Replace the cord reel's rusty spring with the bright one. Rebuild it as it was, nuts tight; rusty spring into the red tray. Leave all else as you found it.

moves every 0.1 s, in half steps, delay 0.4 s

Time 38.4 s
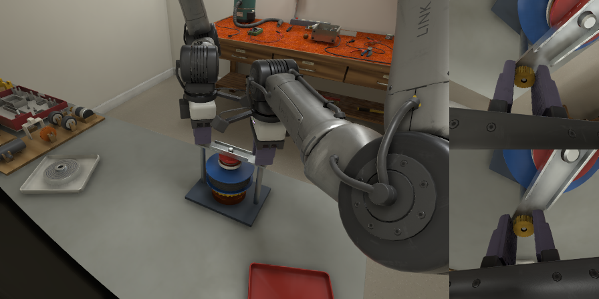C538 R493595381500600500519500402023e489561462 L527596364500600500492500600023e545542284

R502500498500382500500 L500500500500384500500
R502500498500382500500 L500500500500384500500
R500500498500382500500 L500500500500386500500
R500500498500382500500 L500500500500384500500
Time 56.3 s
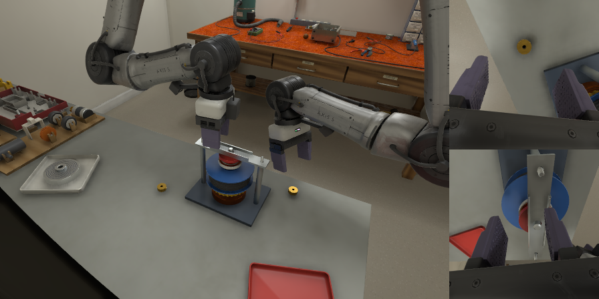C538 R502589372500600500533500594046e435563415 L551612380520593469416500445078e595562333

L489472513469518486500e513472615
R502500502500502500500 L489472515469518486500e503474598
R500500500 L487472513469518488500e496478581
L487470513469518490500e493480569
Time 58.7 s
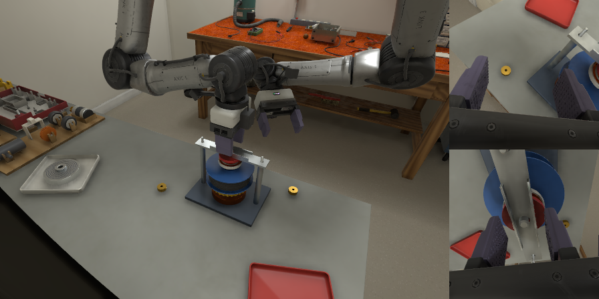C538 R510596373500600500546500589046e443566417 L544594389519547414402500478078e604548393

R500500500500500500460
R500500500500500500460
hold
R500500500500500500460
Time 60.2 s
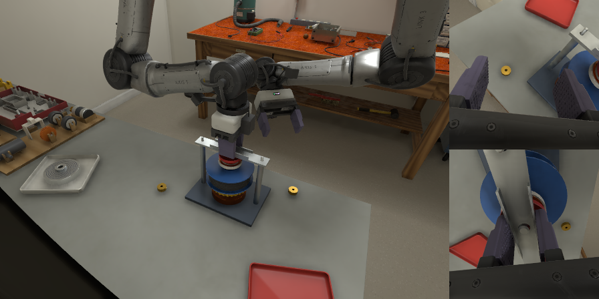C538 R510597373500600500546500589028e443566418 L544594390519547414402500478078e604548393

R461496561502470500500 L488502497500512500500e507490508
R449512568502464500500 L483502493500518500500e508490503
R443520565500462500500 L479502492500522500500e512490505
R438530555500462500500 L477502490500526500500e514494497
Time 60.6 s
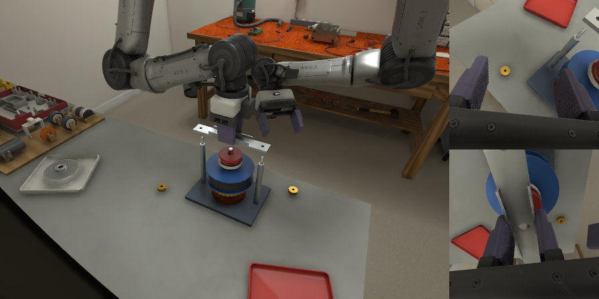C538 R509588375500600500543500590028e443566417 L543594389518547413402500480078e604548394

R435538545500462500500 L475502490500526500500e511504483
R433544537500462500500 L475500490500526500500
R432550529500462500500 L475502490500526500500
R432552523500462500500 L475502490500528500500
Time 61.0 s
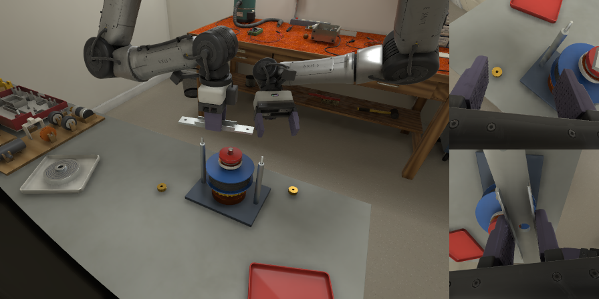C538 R499589388500600500520500598028e428561424 L540595388508547412400500492078e606546395

R431552521500462500500 L475502490500528500500
R431552521500462500500 L477502492500526500500
R431554521500462500500 L475504490500526500500
R431554521500462500500 L475502490500526500500
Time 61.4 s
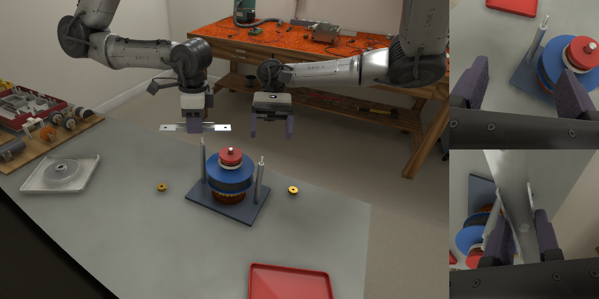C538 R485598396500600500493500600028e412550432 L535595386491547412401501510078e608547391

R433552521500464500500 L475502492500528500500
R433552521500462500500 L475502492500528502500
R431552521500462500500 L477502492500526502500
R435550521500464502500 L477502492500526500500
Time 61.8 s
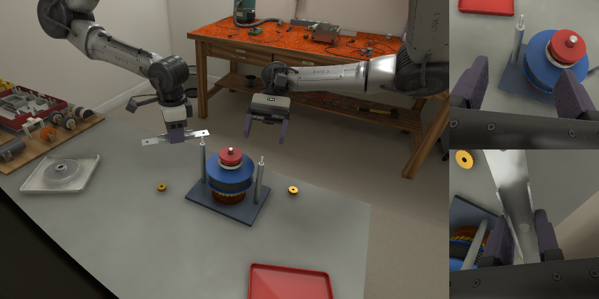C538 R471610400500600500465500594028e402540437 L530596384474547415404501529078e610549385

R441546520500468500500e483478493 L475502494500526500500
R455536513500474500500 L475502492500526500500
R467522509500484500500 L477504492500526500500
R486510505500492500500 L481502493500522500500
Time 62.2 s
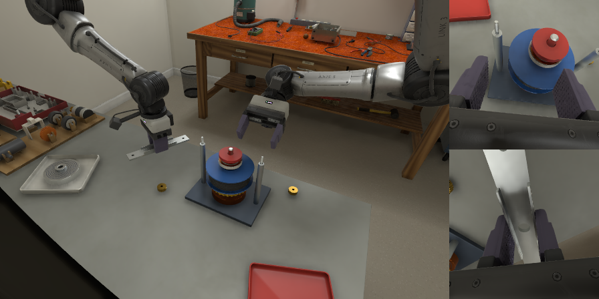C538 R457621404500600500441500581028e396532439 L525596382458547422412500547078e611551378

L486502495500518500500
R500500500 L490500497500514500500
L492500497500510500500
hold
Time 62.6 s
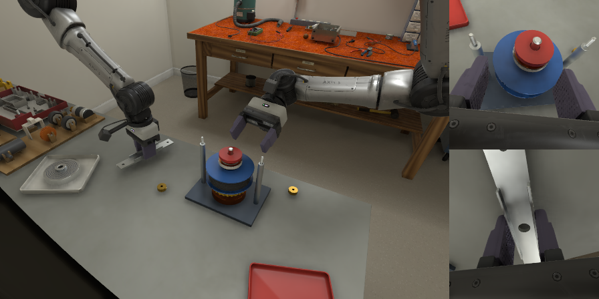C538 R447629407500600500427500568028e394529438 L519596380445547431422500563078e612553371

hold
hold
R500502500 L496502496
R500506498 L489506489
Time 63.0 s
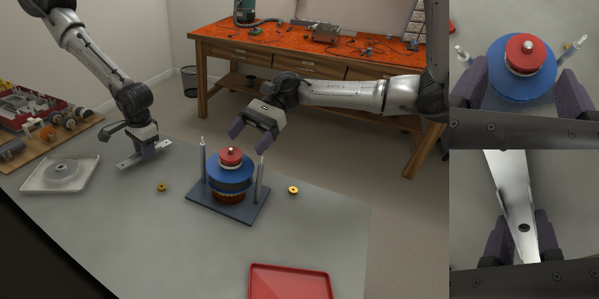C538 R447629408500600500426500568028e393529438 L517597379438547437429501571078e613553366

R498512498 L476510478e483514485
R498516498 L470514470
R498518500 L468514468
R500518500 L474514474502500500500
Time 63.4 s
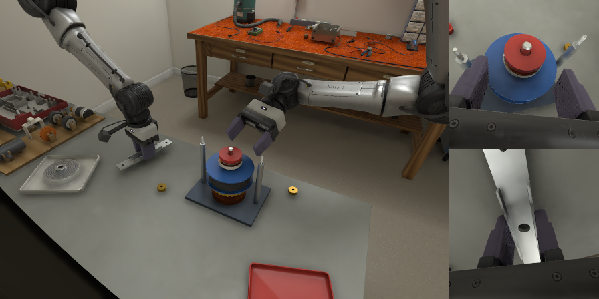C538 R447630408500600500426500568028e393529438 L516597379437547438430501571078e613554366

R502514500 L481510481
R500508498 L487508487
R500504500 L491504493
R500500500502500500500
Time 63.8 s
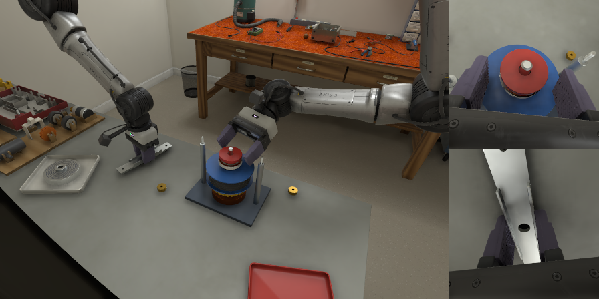C538 R446633407500600500426500568028e394530437 L511600373437547438430501571078e609557363

hold
R500500500500500500516 L502500502500500500460
L500500502500500500460
L500500500500500500460
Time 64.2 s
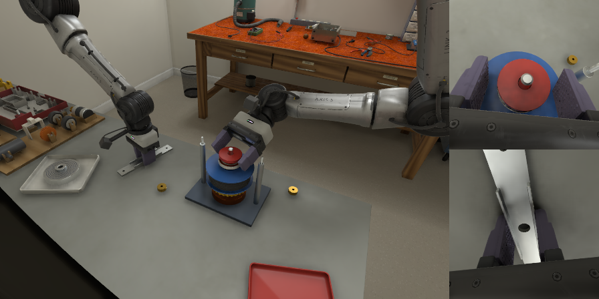C538 R446635407500600500426500568028e395532437 L508601370437547438430500571078e607558362

L500500500500500500460
L500500500500500500460
L500500500500500500460
R500498500 L500498500500500500490
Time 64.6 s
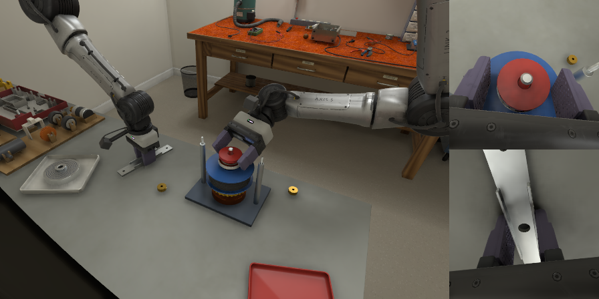C538 R446635407500600500426500568030e395532436 L508601371437547438430500571069e607558362

R500486500 L500490500500500500490
R502470500500500500514 L500480500500500500490
R510450499498498504500 L500462500
R524438496492496507500 L500448500
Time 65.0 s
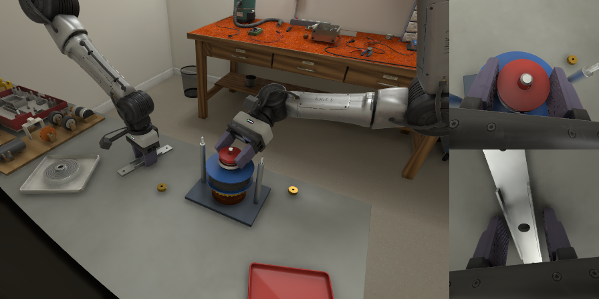C538 R446635407500600500426500568044e395532436 L508601371437547438430500571056e607558362

R546444493485490513500 L502440500
R565458489477486520500 L500442500
R579466486474484522500 L499448488500502500500
R579466486471484520500 L496460474500506502500
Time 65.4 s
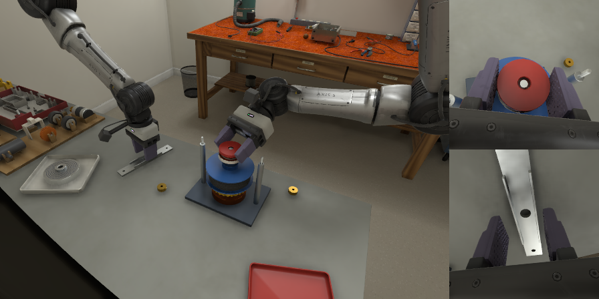C538 R448627407498600499426499567048e394529438 L508595371437547438430500571056e608557363

R577466484469484520500 L492478450498510502500
R577466484469486520500 L489498431498516500500e506502423
R579466486469486518500e564560503 L485516413500520500500e504500397
R579466484469484518500e569556513 L483532403500524500500
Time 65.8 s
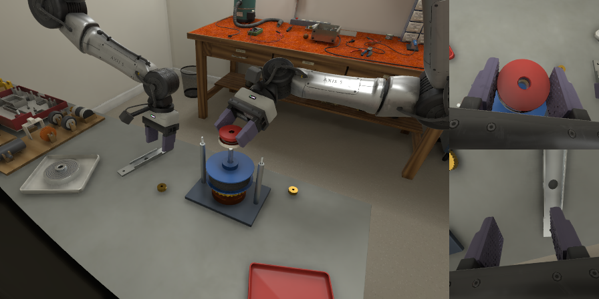C538 R461618405486598483420499559058e398535440 L508584369437548439430500572056e611555364

R579466484469484518500e576554522 L485552411500524500500
R579468478467484517500e578548528 L488570421500524500500
R578470472467484515500e578544520 L489586439500524500500
R578474464467484515500e575540510 L490596451500526500500
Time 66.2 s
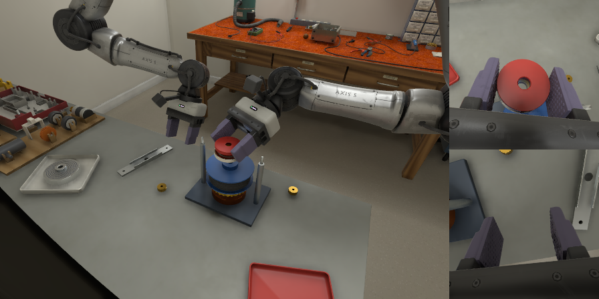C538 R477611402477589460414500550058e409547439 L505585354430547447440500580056e613555350

R575476454467484515500e572536501 L493602464500526500500
R572480450467484513500 L496600474500524498500
R564484447469486510500 L499588484500520498500
R554490448471486510500 L499570486500516500500
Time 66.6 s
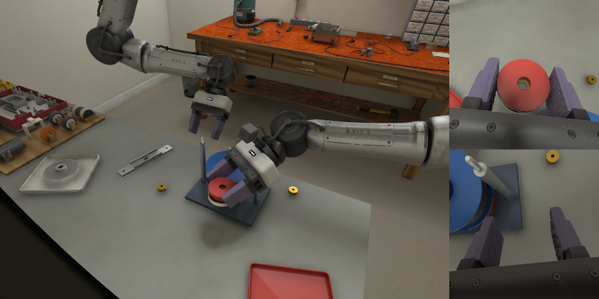C538 R494604397473574438408500540058e425557444 L503600339421547460454500589056e612553330

R541494459479488508500 L499548492500512500500
R526496472486492503500 L498530496
L498514498
R502500496498500500500
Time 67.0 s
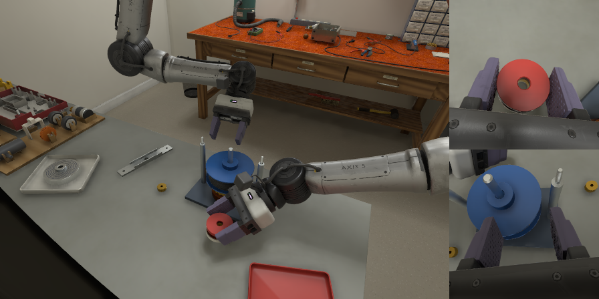C538 R508600387475555421405500530058e439564441 L502620334416547473469500595056e607554324

R500500500 L502500500500502500500
hold
hold
R498502494 L498502500
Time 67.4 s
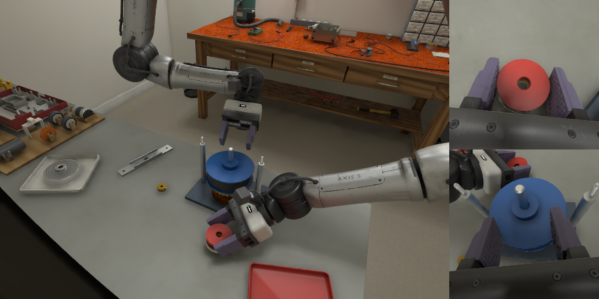C538 R513600382477547415403500526058e443566436 L502625333415547476473500596056e604556324

R495506484 L498506500
R492510471e492500477 L498512500
R489514461 L500516500
R489516457 L500518500
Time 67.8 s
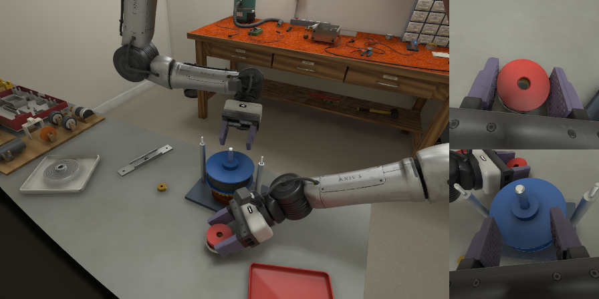C538 R513600382477547415403500526058e444566436 L502625333415547477474500597056e604556323

R489514463500498500500 L500518500
R492510473 L500514502
R495508482 L500510500
R497506490 L500506500502498498500
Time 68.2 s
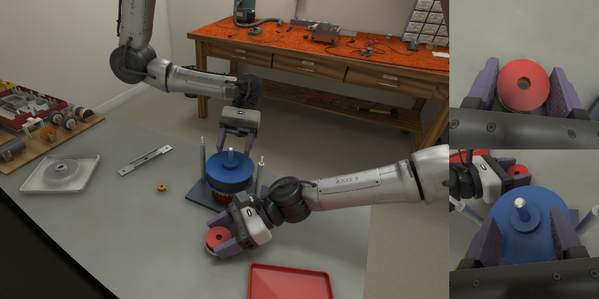C538 R511602375477547415403500526058e443566432 L502628333415547477474500597056e603556324

hold
hold
R500498502500500500460 L502502500500500500520
R500498502500500500460
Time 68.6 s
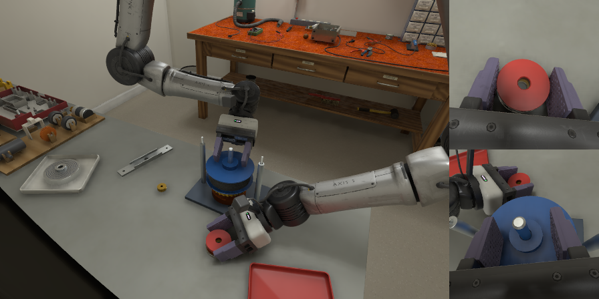C538 R509604370478547415403500525058e442566429 L501631333415547477474500597056e601557325

R500500500500500500460
R502500500500500500460
R502500500500500500460
R500500500500500498490
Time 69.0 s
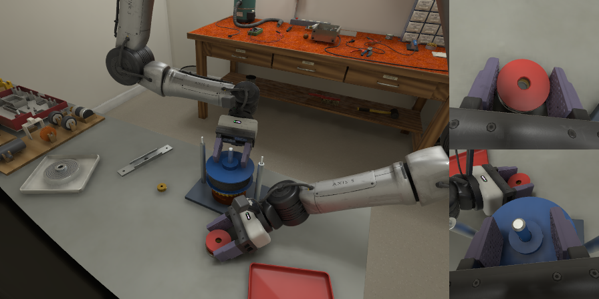C538 R509604370478547415403500525056e442566428 L501631333415547477473500596056e601558325

R500500500500500498490
R500500500500500500490
R500498500
R500490500 L500492500
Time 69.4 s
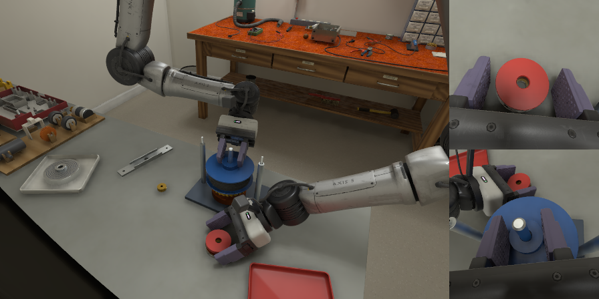C538 R509604370478547415403500525039e442566428 L501631333415547477473500596076e601558325

R500478500 L500480500
R500454500 L500458500
R500434500e492498497 L500440500500500500478
R500418500e494498494 L500424504500498500500
R500414500e498498494 L501414508500494500500
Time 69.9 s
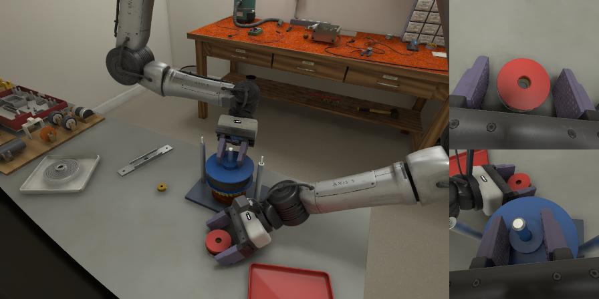C538 R509604370478547415403500525039e442566429 L501630333415547477473500596076e602557325

R502412500e504500506 L503408514500490500500
R500418502e512502527 L505408516500486502500
R491434515e505500536 L507410519500484502500
R478452532498502500500 L508412523500484500500
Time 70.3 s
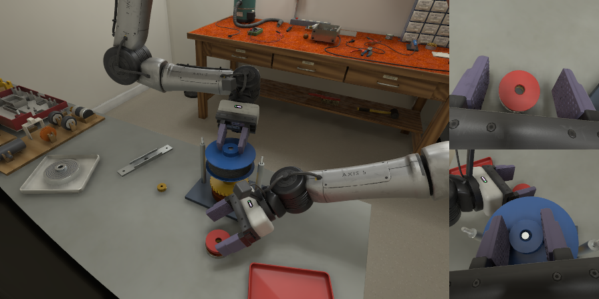C538 R509592370478547415403500525039e440566428 L502619333415547476473500596075e607554323

R458474557e467480567 L511420535500486500500
R446492578500504500500e451464598 L516428549498486500500
R437504593500504500500 L519446569500484502500
R433510589500504500500 L522462577500484502500
